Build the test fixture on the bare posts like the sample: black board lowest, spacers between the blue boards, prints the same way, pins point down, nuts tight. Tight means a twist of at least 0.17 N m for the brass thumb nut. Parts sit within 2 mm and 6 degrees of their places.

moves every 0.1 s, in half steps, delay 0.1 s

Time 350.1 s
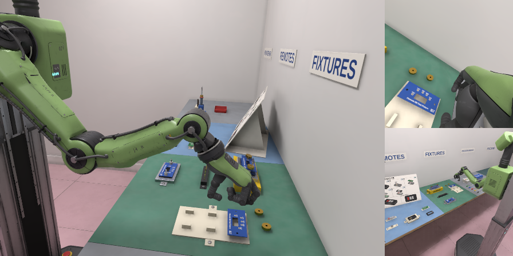C518 R529595388498600500598502481030t516516607i516578607m507544575r490540566e436567398

R510514521
hold
hold
hold
R510514510500498500500
R520530521500494500500
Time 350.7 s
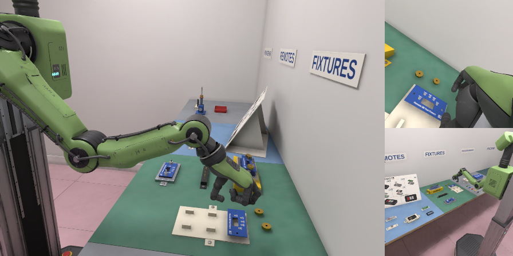C518 R530596390500600500599500483030t516516607i516578607m507544575r490540566e436568400

R525534524500492500500
R520526519500494500500
R510514510
R503506504
hold
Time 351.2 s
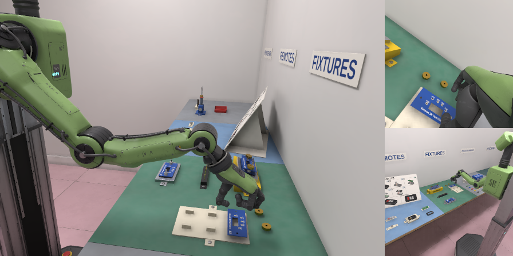C518 R534603395499600500599501488030t516516607i516578607m507544575r490540566e438566402

hold
R503522504
R503542506500498500500
R503554506
R503548506500498498500
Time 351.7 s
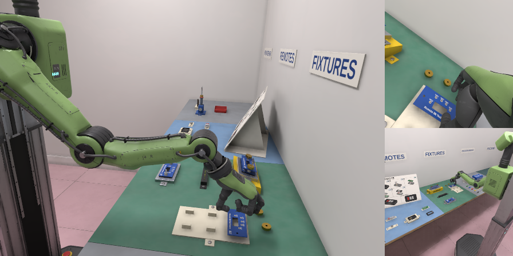C518 R535610395499600500599501489030t516516607i516578607m507544575r490540566e438566402

R501540504
R500528502
R500514500
hold
hold
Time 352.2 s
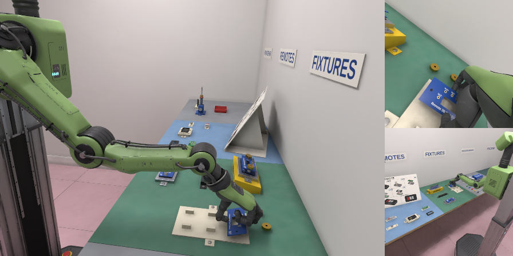C518 R535616396500600500599500489030t516515607i516578607m507544575r490540566e438566403

R498498498
R498494498
hold
hold
hold
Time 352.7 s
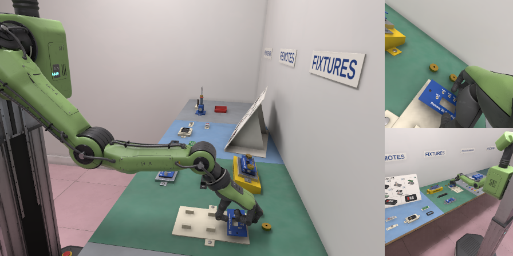C518 R535615396500600500599500489030t516515607i516578607m507544575r490540566e438566403

R498498500
R498494502
hold
hold
R500500500
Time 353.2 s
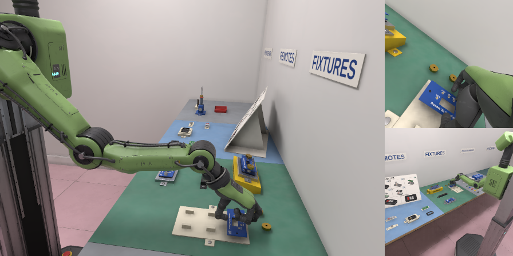C518 R535614396500600500599500489030t516515607i516578607m507544575r490540566e437567403

hold
hold
R498502500500500502500
R498504498
R500506498
R500506500
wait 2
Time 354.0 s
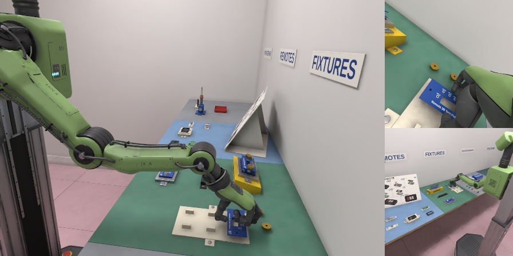C518 R535616396499600500599501489030t516515607i516578607m507544575r490540566e438567403

hold
R500502500
R500502500500498498500
hold
R500500500500500500500
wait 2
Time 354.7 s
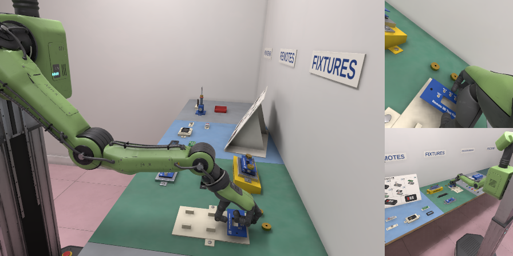C518 R535616396500600500599500490030t516515607i516578607m507544575r490540566e437567403

Rt500503499i500496500
Rt500505499i500495500
hold
Rt500501500i500498499m500500499
Rt501504499i501496498m500500497r500500497
Rt500504499i501495498
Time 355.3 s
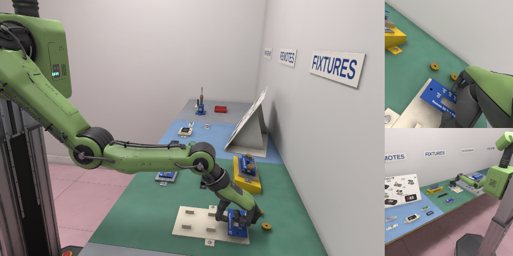C518 R535616396500600500599500489028t516517607i516576608m507544574r490540566e437567403

Rm500500497r500500497
Rm500500497r500500497
Rm500500497
Rm500500497r500500497
hold
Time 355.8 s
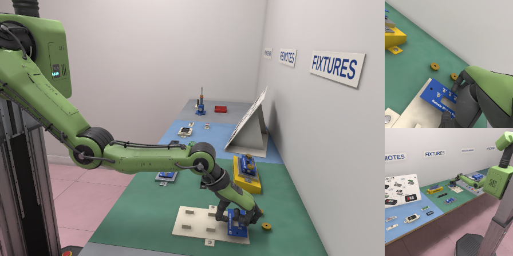C518 R535616396500600500599500489027t516518607i516577607m507544568r490540560e437567403

Rm500500497r500501497
R500492500
R500480500m500500497r500501498
R500460502
R502444502m500501497r500501498
R504426501
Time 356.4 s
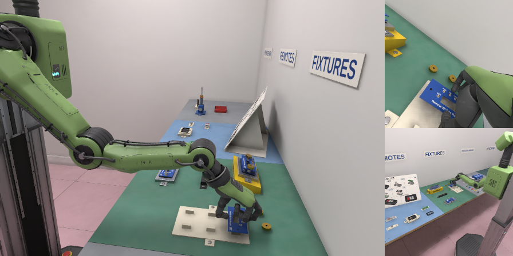C518 R535610396500600500599500490027t516518607i516577607m507544565r490541557e438566403

R504416501
R502420502
R502430502
R502448502500500500500
R502462502
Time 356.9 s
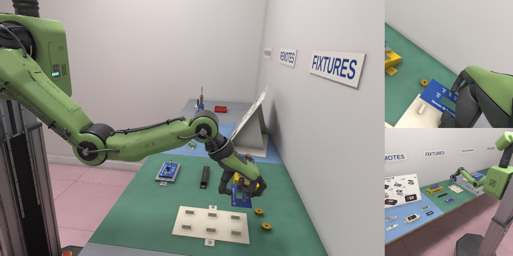C518 R535592396500600500599500490028t516518607i516577607m507545563r490542556e441563403

R500480502
R500492500
hold
hold
B499500501
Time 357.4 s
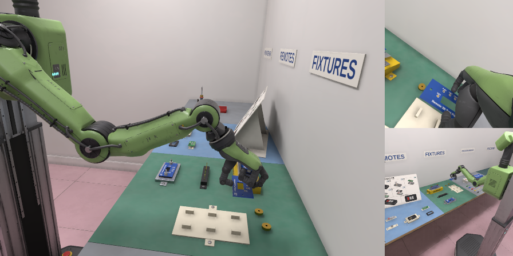C518 R535588396500600500599500490028t516518607i516577607m507545563r490542556e442562402

B492500507
B479500520
R496498503 B463499535
R493494505 B450498547
B442497554
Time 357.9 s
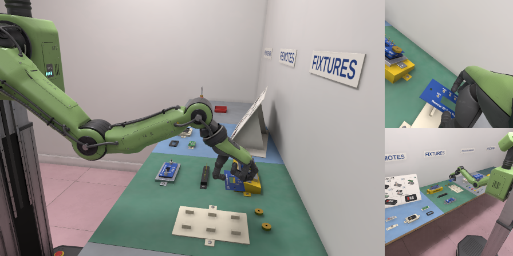C518 R530589409500600500600500497028t516518607i516577607m507545563r490542556e437562407

B438497556
R502500500 B439497555
B445498550
B456498541
R502502500500500500500 B470499528
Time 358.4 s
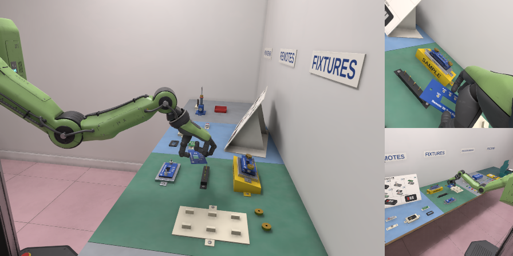C518 R502587444500600500599500517028t516518607i516577607m507545563r490542556e411562425

R504504497 B485500514
B497500509
B503500518
B505500534
B505500549
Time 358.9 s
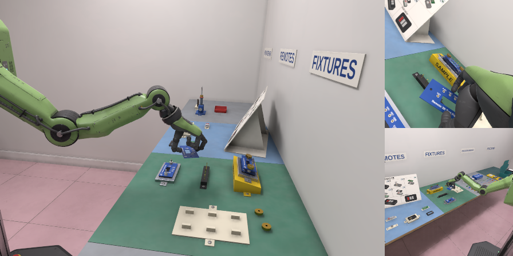C518 R500588452500600500598500522028t516518607i516577607m507545563r490542556e409562427

R499498504 B506500562
B506500571
R500500502 B507500576
R500500502 B508500577
B508500576
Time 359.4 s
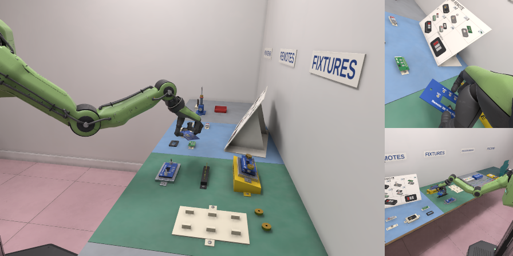C518 R497588500500600501588500547028t516518607i516577607m507545563r490542556e416562454

B507500572
B506500564
B505500552
R500500498 B504500538
B502500522
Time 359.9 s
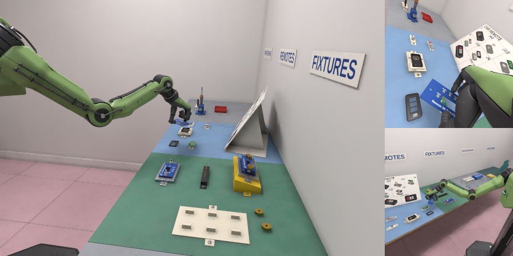C518 R487588537500600500577500564028t516518607i516577607m507545563r490542556e417562474

R501500496
hold
hold
hold
hold
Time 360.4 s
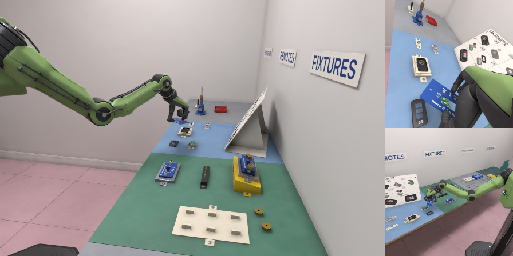C518 R486588539500600500576500565028t516518607i516577607m507545563r490542556e416562475

R499500474500508500500
R498498443500516502500
R498500417501526504500
R498498407503532506500
R497500403501534506500
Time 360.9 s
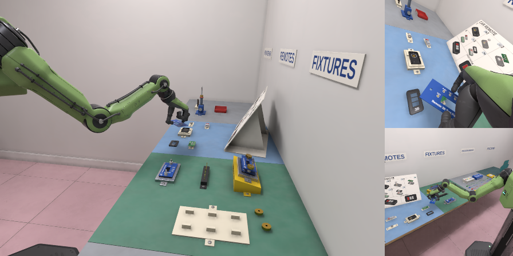C518 R486588527498600501584501554028t516518607i516577607m507545563r490542556e416567469

R497498403501534506500
R495500401501536504500
R495500401500536502500
R495498401498536502500
R497498401498536500500
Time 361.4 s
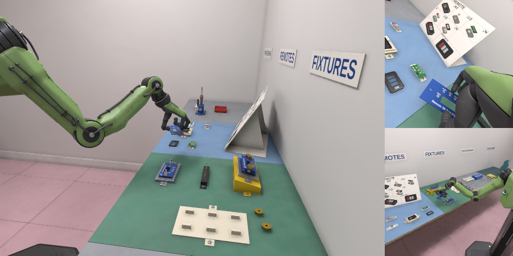C518 R484588499496600504597503523028t516518607i516577607m507545563r490542556e415575448

R496498399498536498500t498504499r500501500
R494502399495534497500
R493514404495532497500
R495532412497528496500
R497552436499520496500
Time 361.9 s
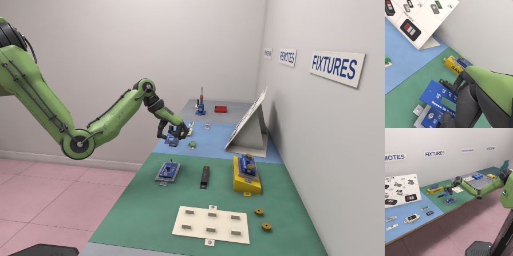C518 R483591475499600503600501493028t515518607i516577607m507545563r490543556e413577428

R499562460
R498556478500504500500
R498542486500502500500
R499522492
hold
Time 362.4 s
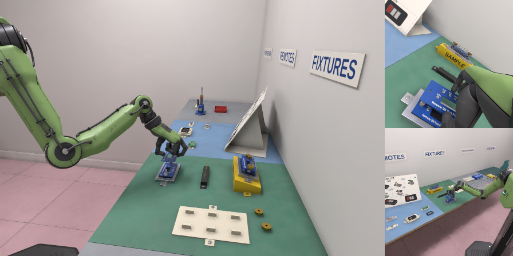C518 R483603468500600503599500488028t515518607i516577607m507545563r490543556e408579420

hold
R500500502
R500502502502500500500
R496514501504502499500
R492526499506504499500t501504499i501495499
R489530498506504501500
R492524499
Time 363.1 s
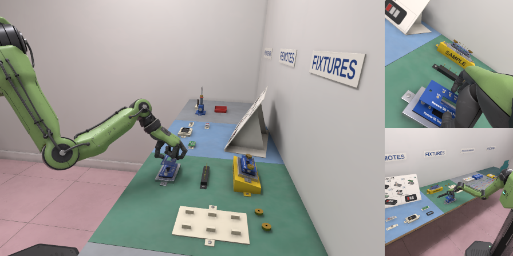C518 R482606468501600506599500486028t515518607i517577607m507545563r490543556e406580418

R494514501502502500500
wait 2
R500500500500500500500
hold
R500502500
R500502498498498502500
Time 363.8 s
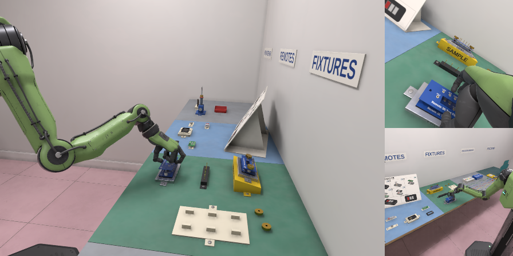C518 R481609468501600508599501485028t516518607i517577607m507545563r490543556e405581418

R500506498
R500508500
R498508500
hold
R500500500
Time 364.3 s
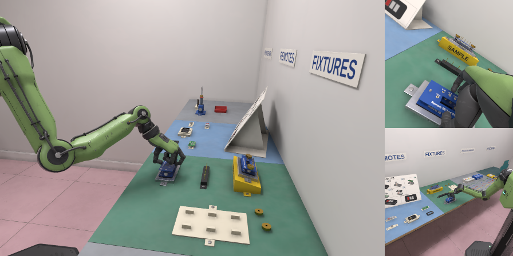C518 R481611468500600507599501486028t516518607i517577608m507545563r490543556e404581418

hold
R500498500
R500492500502500498500
R500486500503500493500
hold
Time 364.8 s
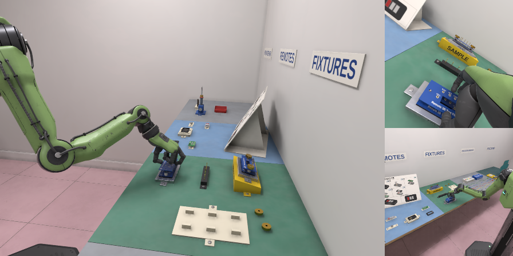C518 R481610468501600508599500486028t516518607i517577608m507545563r490543556e404581418

R500496500502500498500
R500500500
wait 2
R500502498
R500504498498502502500
R500508500
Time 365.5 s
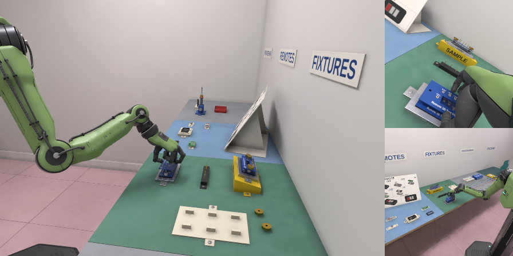C518 R481609468502600508599499486028t516518607i517577608m507545563r490543556e404581416

R500508502500500502500
R498506500
hold
R500500500t502504499i500495499
hold
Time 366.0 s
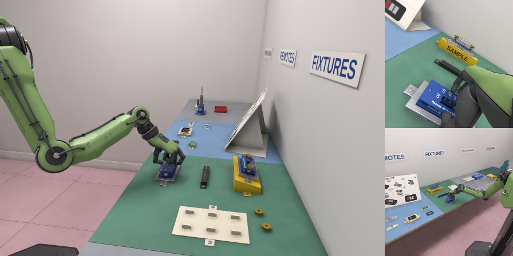C518 R481611468501600508599500486028t516518607i517577608m507545563r490543556e404581417

hold
R500492500496500503500
R500486502495500505500
hold
R500494502498500502500
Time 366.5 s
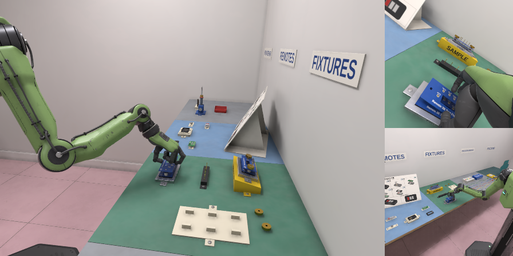C518 R481609468499600506599502486028t517518607i516576608m507545563r490543556e405581418

Rt499504499i500496499
Rt499503499i500497499
Rt499498501i500500501m500499511r500497510
Rt500497501i500502502m500499507r500498506
Rt500498501m500500506r500499505
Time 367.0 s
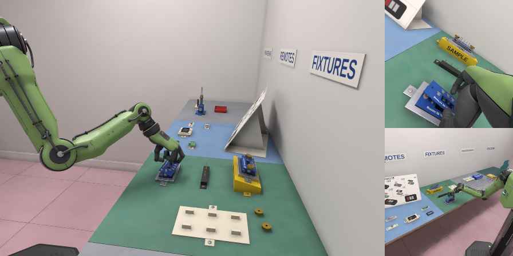C518 R481609468499600505599502486021t516521606i517571607m507543570r490540562e406581419

R500496500t499495500i499507500m500500504r500500504
R500486500500502500500t499495500
R500478500500504500500
R500478500500504500500
R500482500t500499500
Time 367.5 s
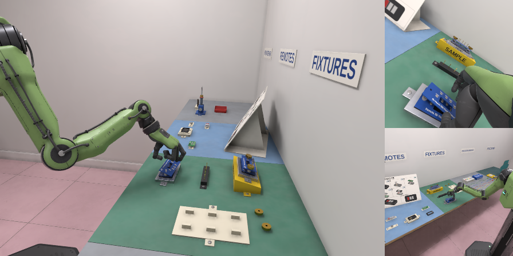C518 R481605468499600506599502484029t516516607i516578607m507543574r490540566e407580419

R500490500500502500500
hold
hold
B500500498
B500500486
B500500470
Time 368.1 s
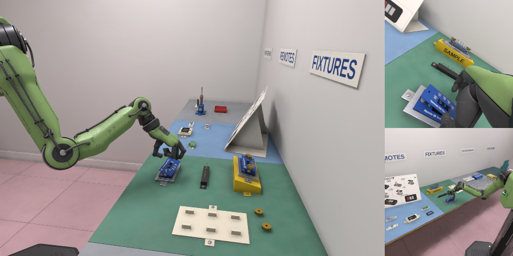C518 R481604468499600506598502483030t516516607i516578607m507543574r490540566e407580419

R500500498 B500500459
B500500464
B500500480
R501500504
hold
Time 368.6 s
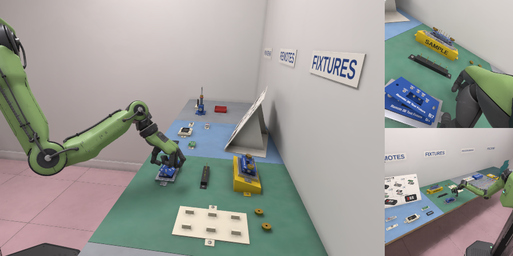C518 R481604451499600506596502473030t516516607i516578607m507543574r490540566e403580411

hold
hold
hold
hold
R501502508497500509500
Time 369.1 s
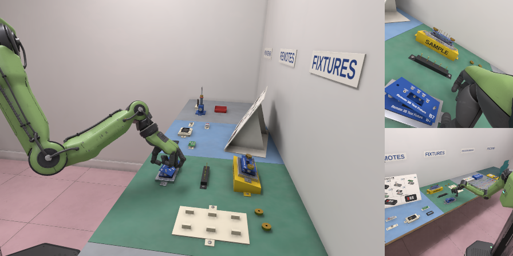C518 R482604452499600506596502473030t516516607i516578607m507543574r490540566e403580411

R502504514495498515500
R505504517492498522500
R505506515492496522500
R505504517492496524500
R503504516494496523500
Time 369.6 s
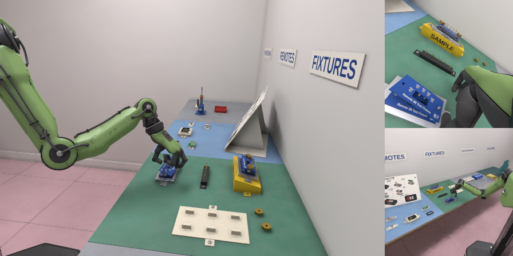C518 R482605455484599500596515475030t516516607i516578607m507543574r490540566e410578421

R505504515494496523500
R503506516494494521500
R504504513495494519500
R502504510497496515500
hold
